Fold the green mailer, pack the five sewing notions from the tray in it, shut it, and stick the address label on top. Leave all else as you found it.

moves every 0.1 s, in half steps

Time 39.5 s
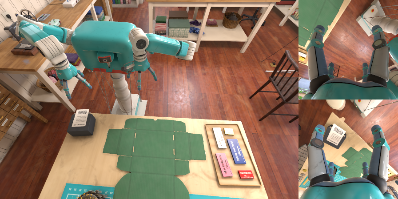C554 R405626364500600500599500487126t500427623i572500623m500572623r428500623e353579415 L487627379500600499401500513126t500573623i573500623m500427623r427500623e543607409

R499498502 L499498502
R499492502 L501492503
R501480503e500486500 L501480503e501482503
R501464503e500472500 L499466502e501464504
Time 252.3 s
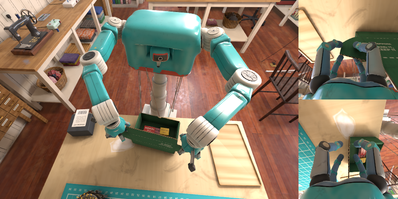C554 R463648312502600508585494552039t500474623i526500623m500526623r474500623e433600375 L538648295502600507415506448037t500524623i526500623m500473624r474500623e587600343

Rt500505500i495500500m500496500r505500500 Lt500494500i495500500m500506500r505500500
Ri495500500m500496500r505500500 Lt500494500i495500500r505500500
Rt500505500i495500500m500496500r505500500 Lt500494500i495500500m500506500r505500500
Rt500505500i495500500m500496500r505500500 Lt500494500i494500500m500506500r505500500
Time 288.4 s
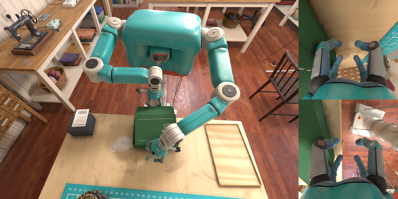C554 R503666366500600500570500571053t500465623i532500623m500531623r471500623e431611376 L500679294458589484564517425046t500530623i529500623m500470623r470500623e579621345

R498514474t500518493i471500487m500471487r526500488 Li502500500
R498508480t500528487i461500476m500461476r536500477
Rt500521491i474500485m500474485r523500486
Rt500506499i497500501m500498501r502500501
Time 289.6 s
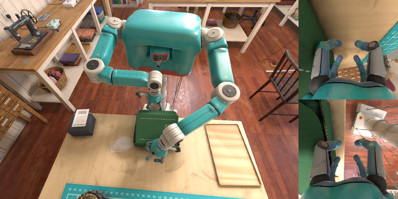C554 R503668362500600500570500571046t500471623i530500623m500530623r458500624e432612376 L500679294458589484564517425046t500530623i529500623m500470623r470500623e579621345

R500496500r500500499
R501498498r502500500 Li503500501
R501500490500506500500r504500500
R500502479500508500500r505500500
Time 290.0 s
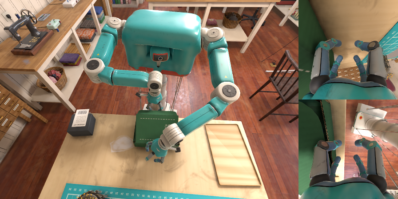C554 R503668362500600500571500570046t500470623i530500623m500530623r462500624e432612376 L500679294458589484564517425046t500530623i531500624m500470623r470500623e579621345

R500502475500508500500r505500500
R501500477500506500500r504500499 Li501500500
R501498477r503500499
R500498479
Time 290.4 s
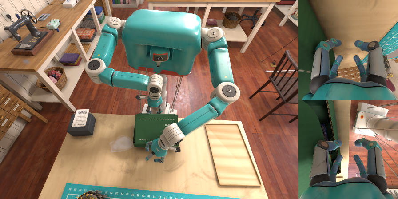C554 R503669357500600500573500568046t500470623i530500623m500530623r469500623e433612376 L500679294458589484564517425046t500530623i531500624m500470623r470500623e579621345

R500498487500502500500
Rr499500501 Li501500499
Li500500499
hold
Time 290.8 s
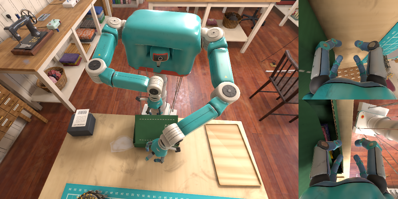C554 R503669355500600500574500568046t500470623i530500623m500530623r471500623e434612376 L500679294458589484564517425046t500530623i530500623m500470623r470500623e579621345

R499494504
R499486516r498500500
R501478530
R502468534r497500500
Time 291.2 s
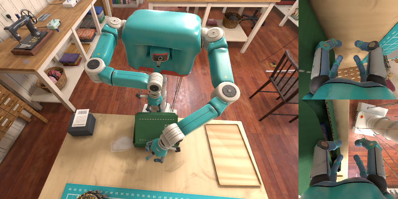C554 R503666359500600500574500567046t500470623i530500623m500530623r471500623e433611376 L500679295458589485564517425046t500530623i529500623m500470623r470500623e579621345

R502460534
R503450530 Li502500501
R504444522
R502436507
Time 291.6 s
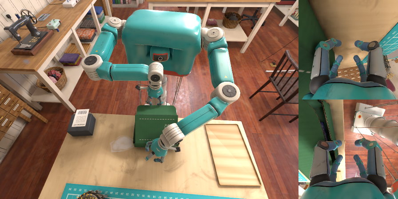C554 R504656364500600500574500567046t500470623i530500623m500530623r469500623e432606375 L500679295458589485564517425046t500530623i531500623m500470623r470500623e579621345

R502432494
R502432486r501500500
R505438485
R503462490 Li499500500
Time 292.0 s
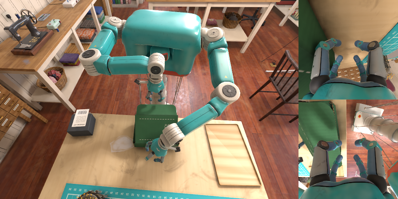C554 R504643361500600500574500567046t500470623i530500623m500530623r470500623e433598375 L500679295458589485564517425046t500530623i531500624m500470623r470500623e579621345

hold
hold
hold
hold
R502496475t500495500i505500500m500505500r495500500
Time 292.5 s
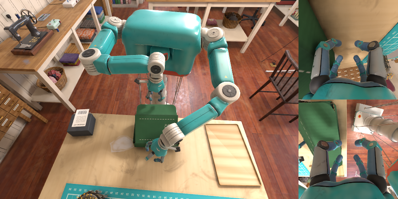C554 R504642360500600500574500567046t500470623i530500623m500530623r470500623e434597375 L500679295458589484564517425046t500530623i530500624m500470623r470500623e580621345

R499494449500498500500t500486500i514500500m500514500r487500500
R498494439t500479500i521500500m500521500r479500500
R498496439498498499500t500474500i526500500m500526500r474500500
R500496439498498499500i520500500m500520500
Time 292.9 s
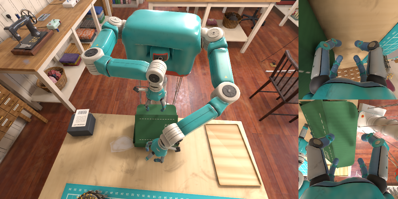C554 R504642347500600500573500568093t500446624i552500624m500552624r448500624e437596374 L500679295458589484564517425046t500530623i530500624m500470623r470500623e580621345

R500500446500498500500
R501514465500498500500
R501528484
R499534497
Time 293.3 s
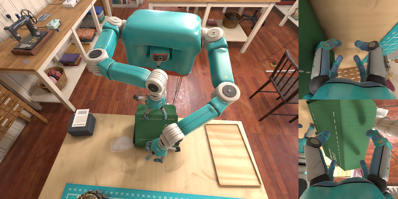C554 R504646339500600501572500569107t500440623i560500623m500560624r440500623e441597374 L500679295458589484564517425046t500530623i530500624m500470623r470500623e580621345

R501534504496500501500
R500534506487500500500
R501532504479500500500
R499532496473500500500
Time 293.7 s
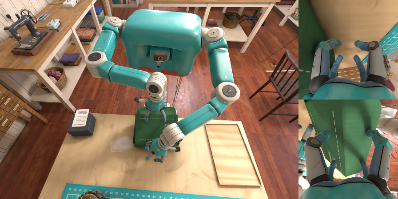C554 R504654340500599490572507569109t500440623i560500623m500561623r440500623e438601374 L500679295458589484564517425046t500530623i530500624m500470623r470500623e580621345

R499530489470500501500m500499500
R500528485477500501500
R500524481487500500500m500498500
R500520481 Li500500499
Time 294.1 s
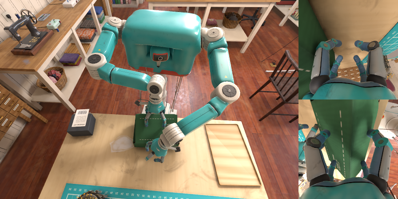C554 R504660336500597476572517568109t500440623i561500623m500562623r440500623e436603374 L500679295458589484564517425046t500530623i530500624m500470623r470500623e579621345

R499516483m500497500
R499508489
hold
R499498497i498500501m500496501
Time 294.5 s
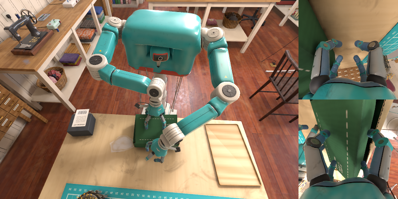C554 R504662334500597476572516568110t500440623i562500623m500562622r440500623e437605374 L500679295458589485564517425046t500530623i528500622m500470623r470500623e579621345

Li502500501
Ri497500501m500495501
Li503500501
R500498500497500501500i497500500
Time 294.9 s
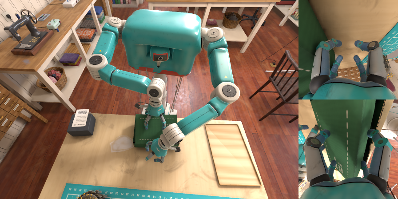C554 R504662334500597476572517568109t500440623i562500623m500562623r440500623e437605374 L500679295458589485564517425046t500530623i529500623m500470623r470500623e579621345

R499508504491500501500m500495501
R500518506487500500500i497500500
R500522506m500494502
R499522504504500501500i497500501
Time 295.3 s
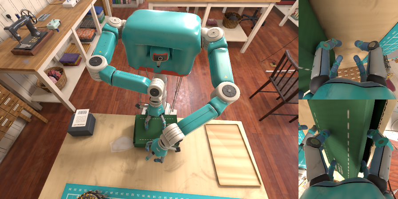C554 R504665335500596471572520567109t500440623i561500623m500561623r440500623e436606375 L500679295458589485564517425046t500530623i530500623m500470623r470500623e579621345

R499514502519500500500i497500501
R499506504530500499500 Li502500500
R500508506536500499500
R501510504538500499500
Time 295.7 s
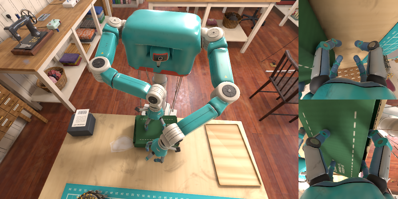C554 R504668336500600492572505569108t500439623i560500623m500561624r437500623e439609375 L500679295458589485564517425046t500530623i530500623m500470623r470500623e579621345

R501512503535500501500r503500501
R502514501531500501500m500495500
R502510501521500500500r504500501 Li501500499
Ri501500500m500501499
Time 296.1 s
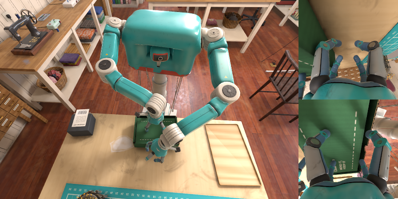C554 R504670336501600509572493569103t500439623i558500624m500556624r439500623e446611375 L500680295458589485564517425046t500530623i530500623m500470623r470500623e579621345

Rm500504499
Rr503500501
R501502504m500503500
R499504504m500502500r503500501
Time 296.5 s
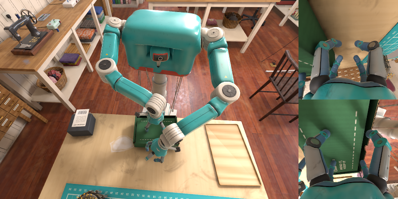C554 R504670336501600509572493569107t500439623i559500624m500560623r439500623e446611375 L500679295458589485564517425046t500530623i530500622m500470623r470500623e579621345

R499506504 Li502500501
hold
hold
R499476508t500509500i493500499m500492500r509500500
R498446514t500513500i490500499m500488500r513500500
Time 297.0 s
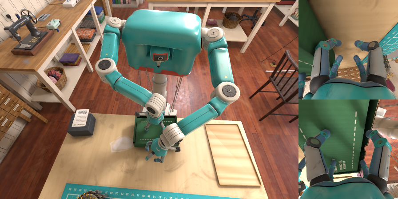C554 R504669336501600510572493569105t500441623i558500624m500559623r442500623e446610375 L500680295458589485564517425046t500530623i531500623m500470623r470500623e579621345

R490424518499500497500i489500500m500488500
R474426521492498491500t500507500i488500500m500488500r512500500 Li499500500
R440446523482496484500i488500500m500488500r512500500
R411470522474496475500t500503500i488500500m500488500r512500500
